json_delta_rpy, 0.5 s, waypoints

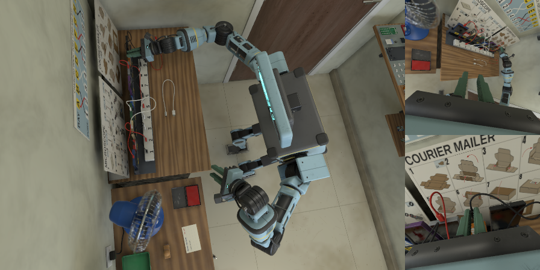R 718 -516 169, 95 -9 -31, -10 -100 0, 8. L 477 186 429, 36 -63 -69, -25 -78 58, 22. Base. Camera 669 304 1436, -17 -25 -95, -97 22 11

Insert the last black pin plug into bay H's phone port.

{"right": {"position": {"x": -0.4, "y": -0.8, "z": -9.4}, "rotation": {"roll": 0.2, "pitch": -0.5, "yaw": 0.0}, "grip": 0.00}, "left": {"position": {"x": -0.1, "y": -0.1, "z": 0.0}, "rotation": {"roll": -0.1, "pitch": 0.1, "yaw": 0.0}}}
